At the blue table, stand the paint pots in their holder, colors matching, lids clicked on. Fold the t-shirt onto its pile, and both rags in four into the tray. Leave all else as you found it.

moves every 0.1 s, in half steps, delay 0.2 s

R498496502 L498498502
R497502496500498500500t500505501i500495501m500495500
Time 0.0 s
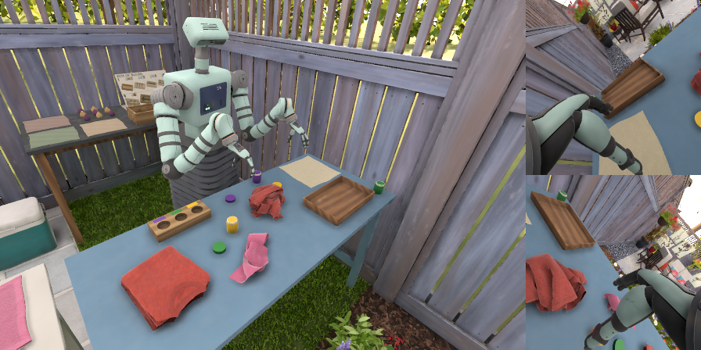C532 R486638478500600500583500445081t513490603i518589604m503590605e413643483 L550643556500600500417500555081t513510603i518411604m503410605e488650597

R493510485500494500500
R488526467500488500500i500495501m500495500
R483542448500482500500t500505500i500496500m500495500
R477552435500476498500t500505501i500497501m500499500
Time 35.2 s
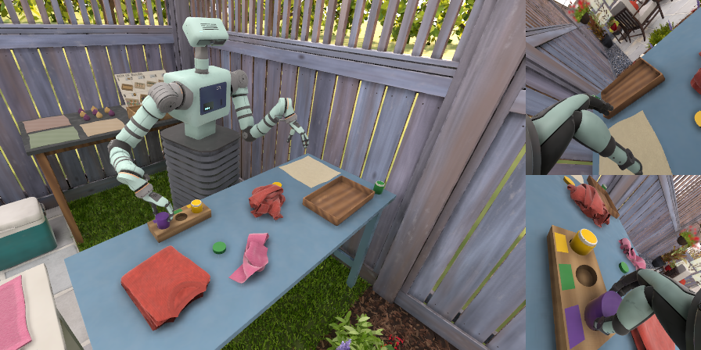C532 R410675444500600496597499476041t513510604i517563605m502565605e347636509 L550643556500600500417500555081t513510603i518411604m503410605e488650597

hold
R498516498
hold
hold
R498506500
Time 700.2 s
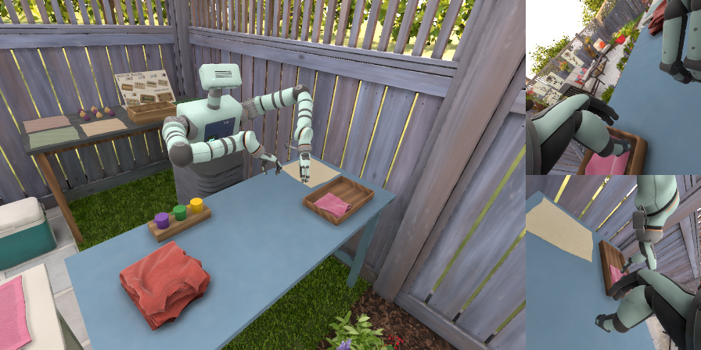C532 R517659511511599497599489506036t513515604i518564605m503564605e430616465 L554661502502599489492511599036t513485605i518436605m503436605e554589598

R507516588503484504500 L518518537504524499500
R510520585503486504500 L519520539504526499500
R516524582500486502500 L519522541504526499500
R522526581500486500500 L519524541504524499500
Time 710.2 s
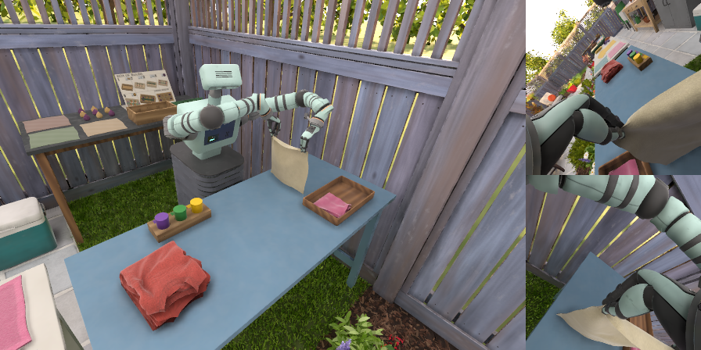C532 R519632558500600498589500545000t512533605i518539605m504540606e454588490 L552632516495600497559505580000t513467605i519457606m504458606e559598607

R461488452496500503500 L460490454496500503500e494514452
R459488452497500505500 L459490452
R459492452 L457492452498500502500
R459492452498500502500 L457490452
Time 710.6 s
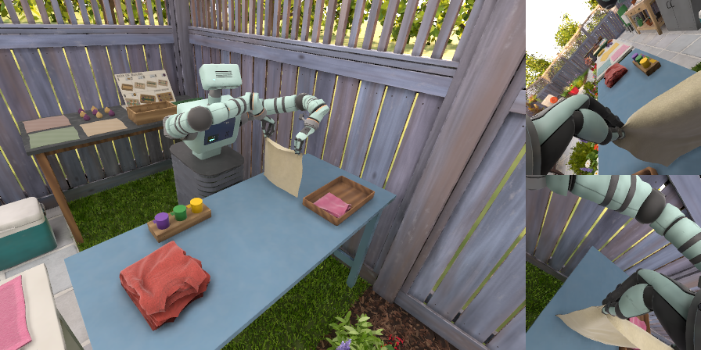C532 R510630547498600496589503545000t512533605i518539605m504540606e444586482 L544630505493600495559508580000t513467605i519457606m504458606e558599597

R459494452 L459494452498500500500
R459496452498500502500 L457496452496500503500
R460496454 L458496454
R460498454497500505500 L460496454
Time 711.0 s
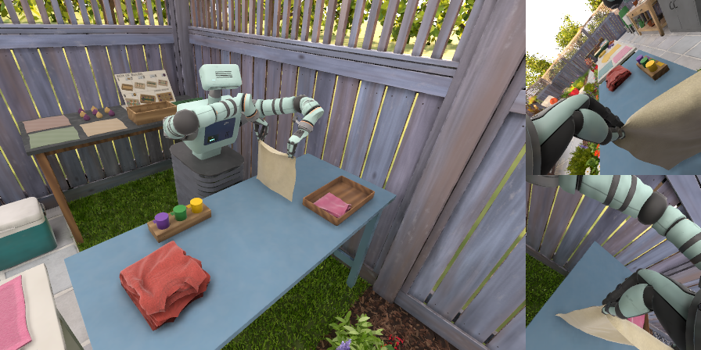C532 R502629536497600496589505545000t512533605i518539605m504540606e434587474 L535629494492600495559509580000t513467605i519457606m504458606e555599587

R460498454 L460496454498500500500
R460496454 L458498454496500503500
R460496454498500502500 L458498454
R460498454 L460498456
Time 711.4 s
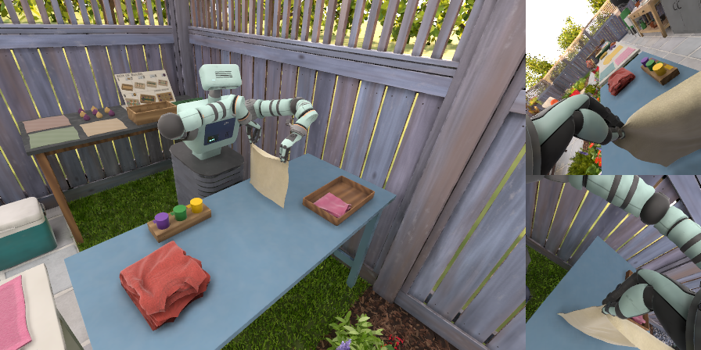C532 R493629526495600494589507545000t512533605i518539605m504540606e422589469 L526628484490599493559511580000t513467605i519457606m504458606e549600577

R465498459498500502500e447508489 L465496459498498500500
R473498470e463502496 L473496472
R483496483498500502500 L483498485498500500500
R493496495 L493498495
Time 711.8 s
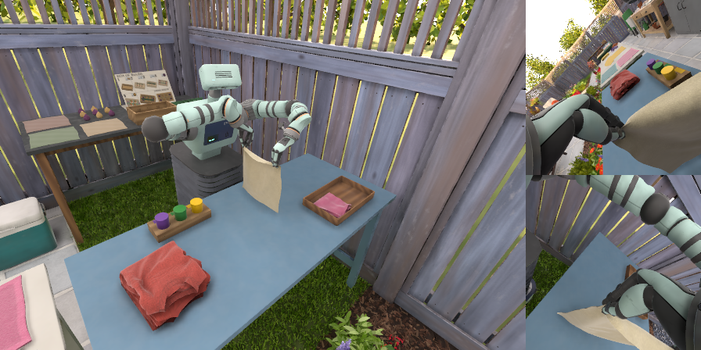C532 R485629516494600494589508545000t512533605i518539605m504540606e409591466 L518628474489599493558512580000t513467605i519457606m504458606e543600567

hold
L501498504498500500500
hold
R498498502
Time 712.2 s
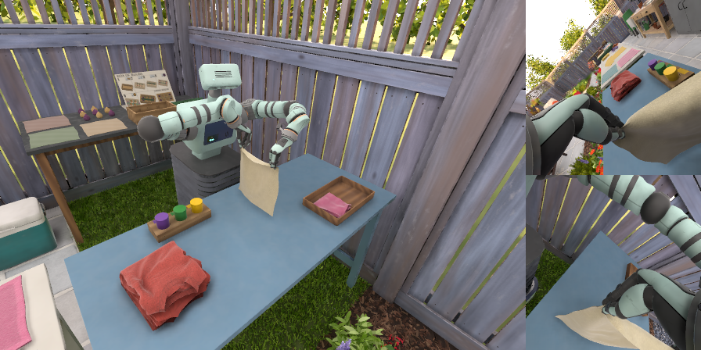C532 R483629514493600493589509545000t512533605i518540605m504540606e406591465 L517629472489599492559513580000t513467605i519457606m504458606e540600565

hold
L498496502
R501498504
R503498506
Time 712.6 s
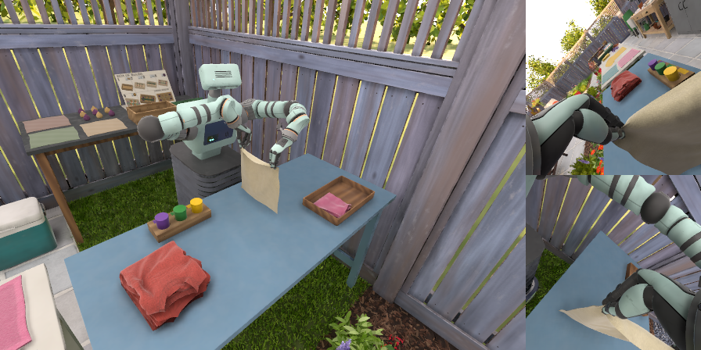C532 R483629514493600493589509545000t512533605i518540605m504540606e405591465 L517629472489599492559513580000t513467605i519457606m504458606e541601565

hold
hold
R498496502
hold
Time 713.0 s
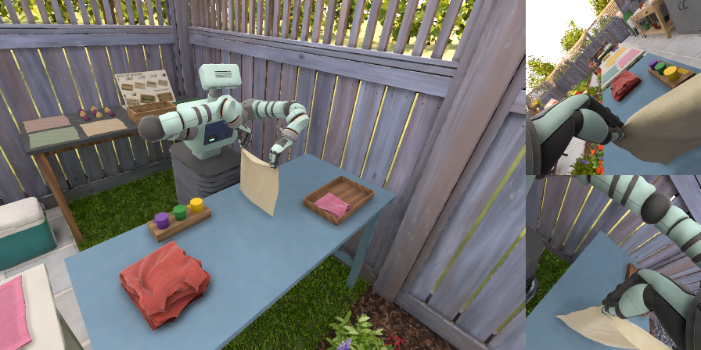C532 R484629514493600493589509545000t512533605i518540605m504540606e406591465 L517629472489599492559513580000t513467605i519457606m504458606e541601565

hold
hold
hold
hold
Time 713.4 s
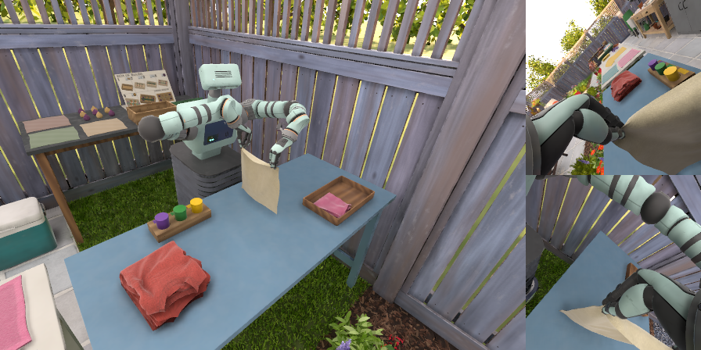C532 R484629514493600493589509545000t512533605i518540605m504540606e406591465 L517629472489599492559513580000t513467605i519457606m504458606e541601565

hold
hold
hold
hold
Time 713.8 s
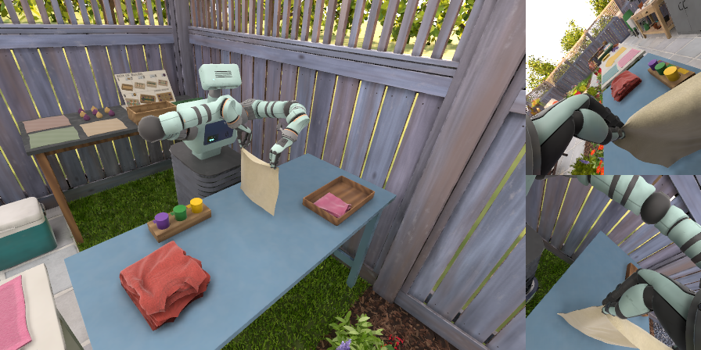C532 R484629514493600493589509545000t512533605i518540605m504540606e406591465 L517629472489599492559513580000t513467605i519457606m504458606e541601565

hold
hold
hold
hold
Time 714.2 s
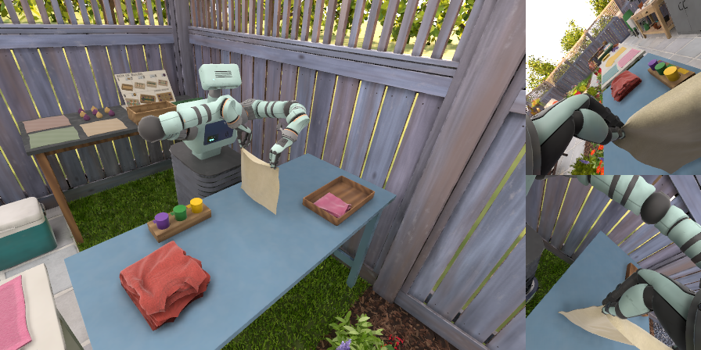C532 R484629514493600493589509545000t512533605i518540605m504540606e406591465 L517629472489599492559513580000t513467605i519457606m504458606e541601565

hold
hold
hold
hold
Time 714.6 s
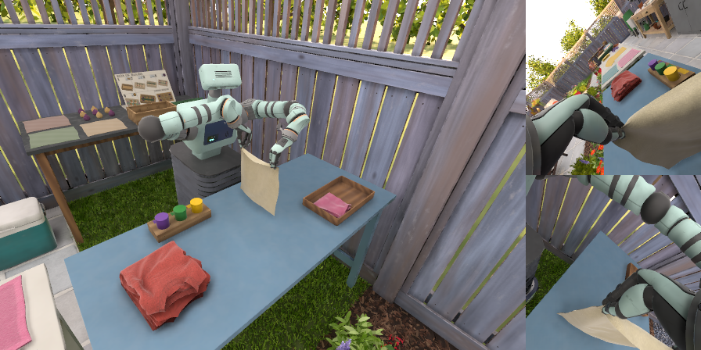C532 R484629514493600493589509545000t512533605i518540605m504540606e406591465 L517629472489599492559513580000t513467605i519457606m504458606e541601565

hold
hold
hold
R498498502 L499498504
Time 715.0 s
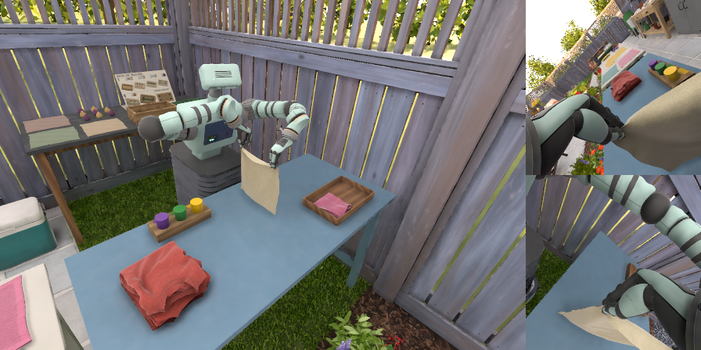C532 R484629514493600493589509545000t512533605i518540605m504540606e406591465 L517629472489599492559513580000t513467605i519457606m504458606e541601565

R498504502 L499502504
R501510504 L501508504
R505518505 L503518506
R508524509 L508526511
R517524515500500498500 L517524517502500498500
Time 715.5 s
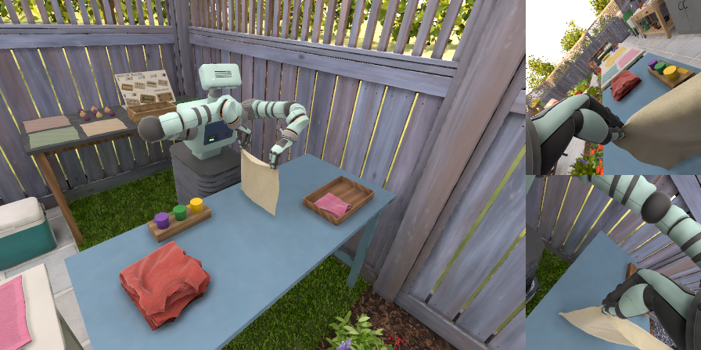C532 R484630514493600493589509545000t512533605i518540605m504540606e406592465 L517630472489599492559513580000t513467605i519457606m504458606e541601565

R524520522502500498500 L522520523
R524518524502500498500 L524518524502500498500
R524520522501500496500 L524520524502500498500
R524522520 L522520523502500498500
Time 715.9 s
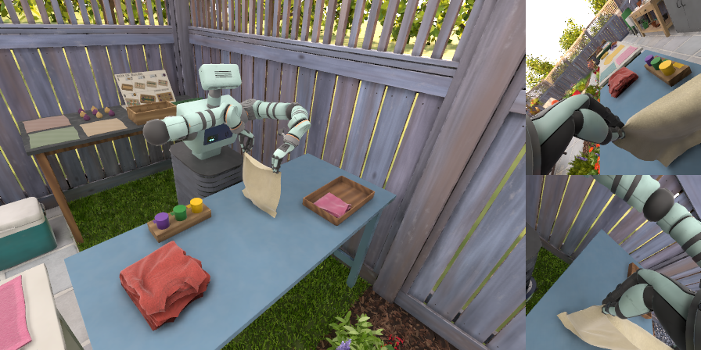C532 R487636517494600494589508545000t512533605i518540605m504540606e411594465 L520636475490599492559512580000t513467605i519457606m504458606e544604568

R522524521502500498500 L522522521504500497500
R520524521502500498500 L521524519
R519524519503500495500 L521524519502500498500
R519524519 L520524521502500498500
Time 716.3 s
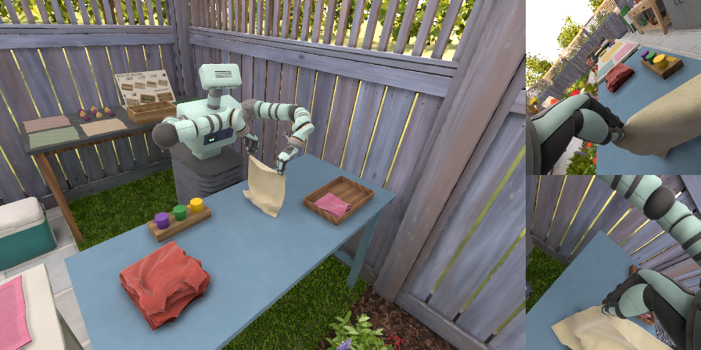C532 R493641521496600495589506545000t512533605i518540605m504540606e418597465 L526641479492599494559510580000t513467605i519457606m504458606e548607572

R519526519502500498500 L519524519503500495500
R519526519501500496500 L519524519
R519526519501500496500 L519526519502500498500
R521524519504500497500 L519526519502500498500
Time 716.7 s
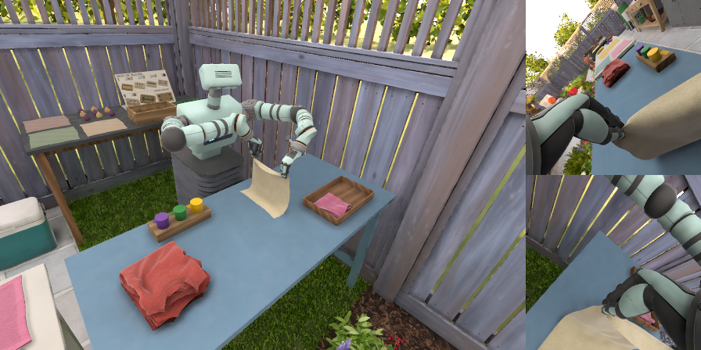C532 R497647525498600497589504545000t512533605i518540605m504540606e424601465 L531647483494600496559507580000t513467605i519457606m504458606e551610575

R519524519504500497500 L519526519504500497500
R519526517501500496500 L519524519503500495500
R519526517501500496500 L517526519
R517526517501500496500 L517526519502500498500
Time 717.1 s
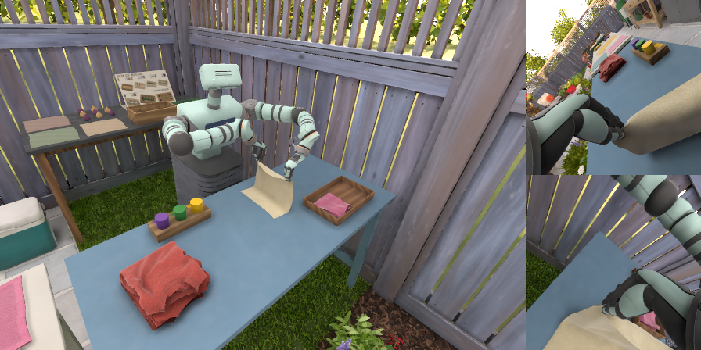C532 R502653529500600499589501545000t512533605i518539605m504540606e430606466 L535653487495600497559505581000t513467605i519457606m504458606e553613578

R517526517503500495500 L519526517504500497500
R517526517 L517524515503500495500
R517524515502500498500 L515522516
R512516512501500496500 L513516514502500498500
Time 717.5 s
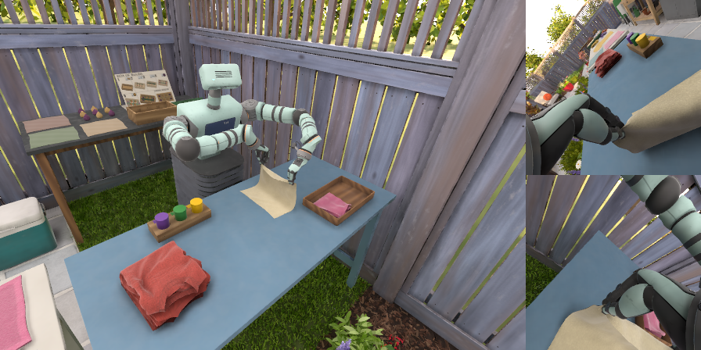C532 R507660533502600500589498545000t512533605i518539605m504540606e435612468 L540660490498600499559502581000t513467605i519457606m504458606e555616581

R508508509 L508508509
R501502504 L501502504
hold
hold
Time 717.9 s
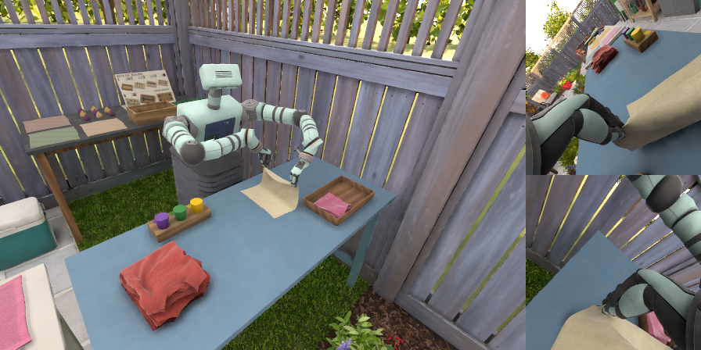C532 R510664535504600502589496545000t512533605i518539605m504540606e438616469 L543664493500600500559500581000t513467605i519457606m504458606e556618583

hold
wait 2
R496498499 L494498499
R489500494 L489500494
R482504487 L482502489e491498483
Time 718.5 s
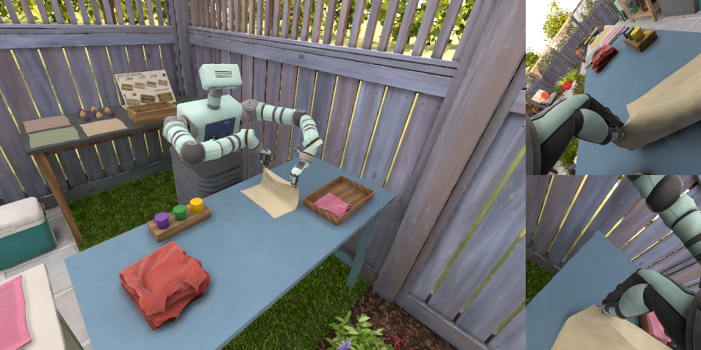C532 R510664535504600502589495545000t512533605i518539605m504540606e438616469 L543664493500600500559500581000t513467605i519457606m504458606e556618583

R475506482500498500500 L477504484500498500500
R470506481 L472506480
R470508479 L472508480
R472512478500498500500 L473510482
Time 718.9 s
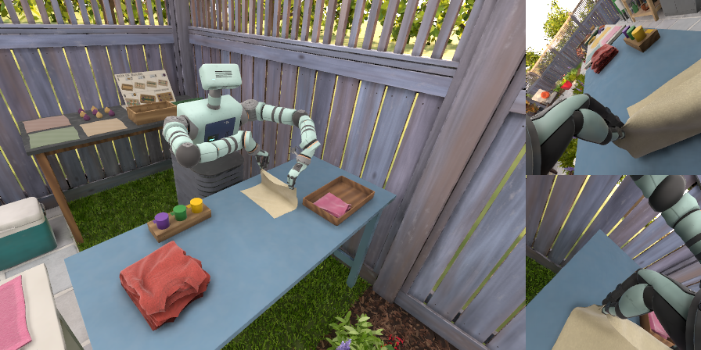C532 R506666532504600502589495546000t512533605i518539605m504540606e434617467 L539666490500600500559500581000t513467605i519457606m504458606e555617580

R472514480 L475514482498498500500
R474516480 L475516482
R474520480 L477518484500498498500
R477522482500498502500 L477520486
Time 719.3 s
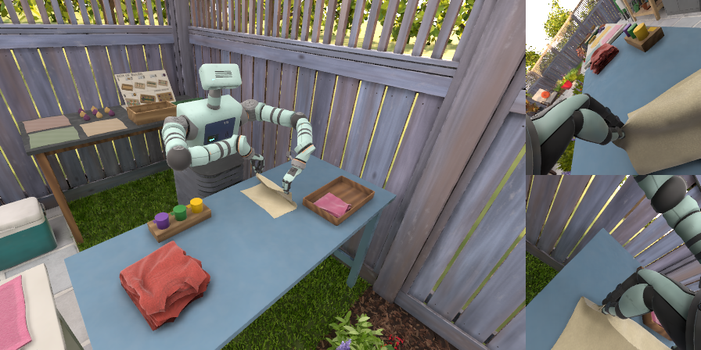C532 R500669527505600502588495547000t512533605i518539605m504540606e426619464 L534669485499600500558500581000t513467605i519457606m504458606e552619576

R477522484 L479522485500498500500
R479524485498498500500 L482524487
R481526485 L484524489
R484526487500498500500 L484526489
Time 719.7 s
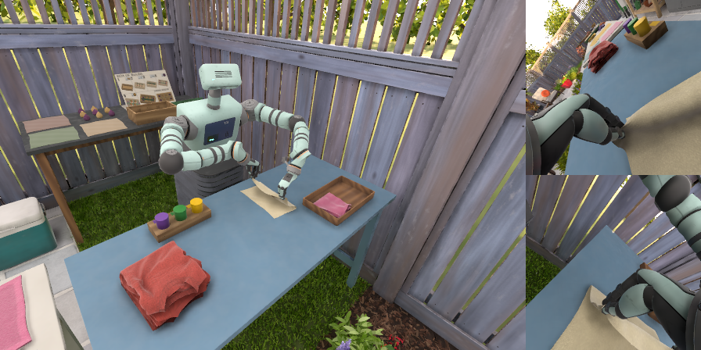C532 R495675523504600502588496548000t512533605i518539605m504540606e420622462 L529675481500600501557500582000t513467605i519457606m504458606e550622572

R484528489 L484528490498498500500
R486530490 L487530492
R488532492 L489530494500498498500
R491532493 L491530495
